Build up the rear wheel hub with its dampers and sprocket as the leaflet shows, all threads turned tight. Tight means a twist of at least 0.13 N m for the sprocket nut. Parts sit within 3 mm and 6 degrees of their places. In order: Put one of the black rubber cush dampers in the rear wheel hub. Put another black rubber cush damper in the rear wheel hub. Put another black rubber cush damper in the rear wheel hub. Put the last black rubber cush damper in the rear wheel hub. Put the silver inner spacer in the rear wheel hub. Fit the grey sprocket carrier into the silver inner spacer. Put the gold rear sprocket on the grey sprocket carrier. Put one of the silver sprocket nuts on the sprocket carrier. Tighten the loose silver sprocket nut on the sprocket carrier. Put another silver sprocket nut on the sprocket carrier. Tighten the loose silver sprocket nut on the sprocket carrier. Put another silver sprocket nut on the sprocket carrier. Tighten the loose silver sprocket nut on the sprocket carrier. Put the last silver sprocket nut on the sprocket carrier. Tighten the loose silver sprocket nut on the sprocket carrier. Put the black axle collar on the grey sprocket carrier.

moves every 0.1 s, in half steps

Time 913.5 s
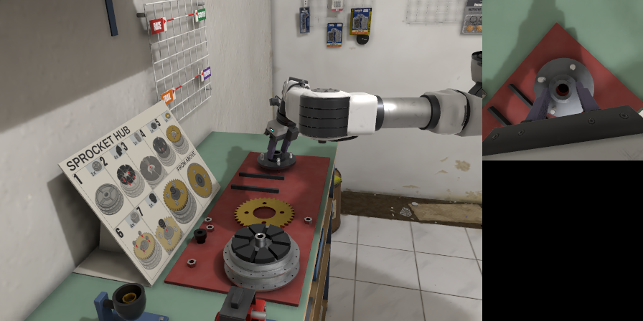C525 R522628531478594527578500563050e537561426

R500500500
R500500500500500500473
hold
hold
hold
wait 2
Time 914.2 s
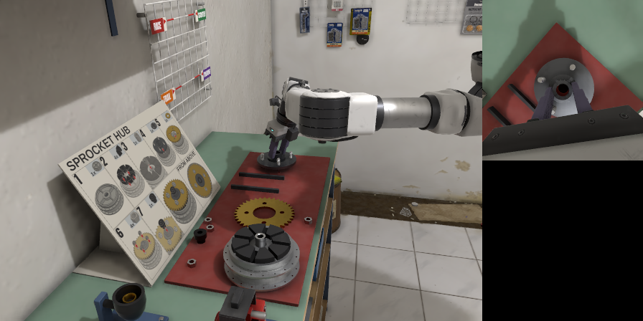C525 R522628531477594527578500563036e537561426

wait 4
R500490500
R498476496
R495458482500498500500e505472480
R493446461500494500500e510460463
R486440430497482500500
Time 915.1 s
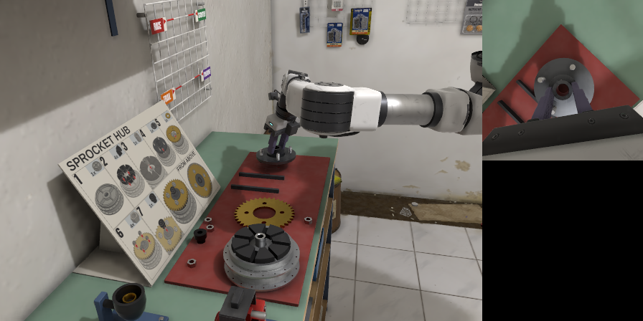C525 R521621528477594526576500565036e538556422

R481440406497472500500
R478448386497464500500
R476458379499460499500e538466407
R474466375501456499500e545470405
R474472372501452499500e549478406
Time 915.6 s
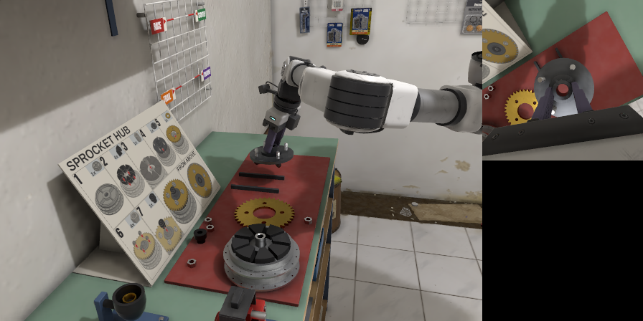C525 R515609499471594517552501585036e547547400

R476478371504452498500e555488409
R476484371506452497500e561490412
R476486371506450497500e564494417
R476486371504450496500e564494426
R476490371501452499500e563494436
